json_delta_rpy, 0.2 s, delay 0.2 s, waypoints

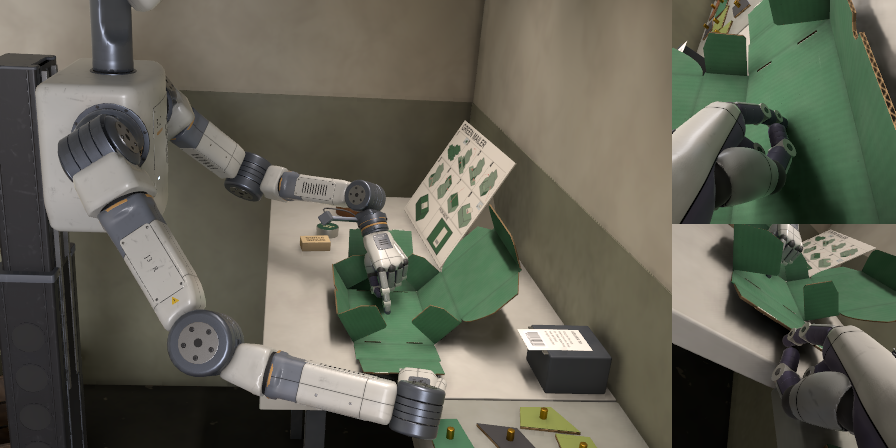R 575 -309 -15, 9 43 -90, 19 88 44, 0, tips 32 78 94, 30 114 119, 5 40 64, -10 38 59, -22 38 55. L 573 88 9, 10 -4 -99, -30 95 -7, 0, tips 32 -78 94, 28 -107 123, 5 -40 64, -10 -38 59, -22 -38 55. Base. Camera 348 -1442 745, 7 93 -35, 100 -6 5

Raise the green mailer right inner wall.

{"right": {"position": {"x": 1.3, "y": 3.8, "z": 3.2}, "rotation": {"roll": 1.5, "pitch": -0.3, "yaw": -0.1}, "index": {"index_x": -0.1, "index_y": 3.2, "index_z": -1.5}, "middle": {"middle_x": 0.0, "middle_y": 0.0, "middle_z": 0.1}, "ring": {"ring_x": 0.0, "ring_y": 0.0, "ring_z": -0.2}, "little": {"little_x": -0.3, "little_y": 0.3, "little_z": 0.2}}, "left": {"position": {"x": -0.8, "y": 1.9, "z": -8.4}, "rotation": {"roll": 1.8, "pitch": 0.7, "yaw": -0.4}, "thumb": {"thumb_x": 0.9, "thumb_y": 0.5, "thumb_z": 0.5}, "index": {"index_x": -0.2, "index_y": 5.5, "index_z": 1.3}, "middle": {"middle_x": 0.0, "middle_y": 0.6, "middle_z": 0.3}, "ring": {"ring_x": 0.0, "ring_y": -0.1, "ring_z": 0.8}, "little": {"little_x": 0.1, "little_y": 0.0, "little_z": -0.1}}, "base": {"forward": 0.0, "left": -0.7, "turn_left": -0.1}}
